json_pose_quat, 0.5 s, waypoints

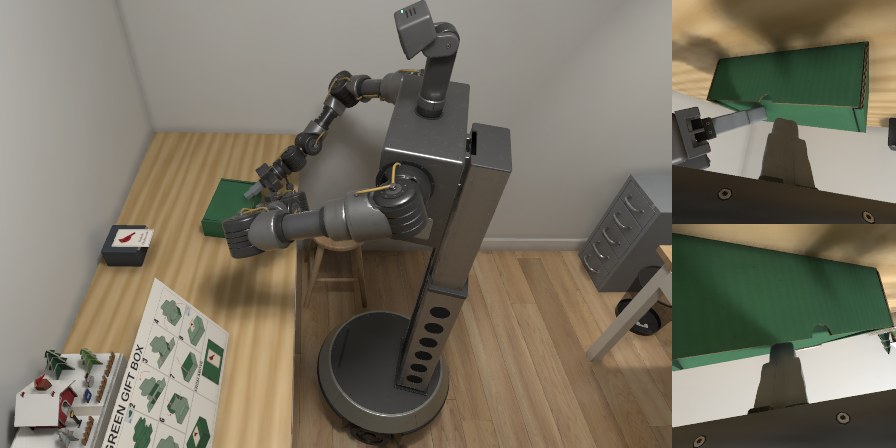R 605 -142 887, 63 59 -50, -69 73 0, 0. L 529 -67 916, 73 -37 -57, 45 89 0, 0. Base. Camera 69 969 1976, 13 -69 -71, -97 -24 5
{"right": {"position": [0.605, -0.142, 0.887], "rotation": [0.467, -0.319, 0.804, 0.184], "gripper": 0.000}, "left": {"position": [0.529, -0.067, 0.916], "rotation": [0.451, 0.205, 0.862, -0.106], "gripper": 0.000}, "base": [0.000, 0.000, 0.000]}

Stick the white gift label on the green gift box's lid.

{"right": {"position": [0.605, -0.142, 0.921], "rotation": [0.466, -0.319, 0.804, 0.183], "gripper": 0.004}, "left": {"gripper": 0.004}}
